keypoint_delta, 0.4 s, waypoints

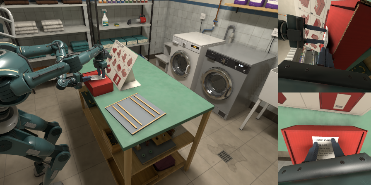R -268 601 1089, 1 100 1, 74 0 -67, 40. L -345 599 1034, 64 17 75, -15 98 -10, 0. Base. Camera 697, 2 57 82, 100 -4 0

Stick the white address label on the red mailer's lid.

R502508500495499502502500496 L500500500499506499500497500 B500500500
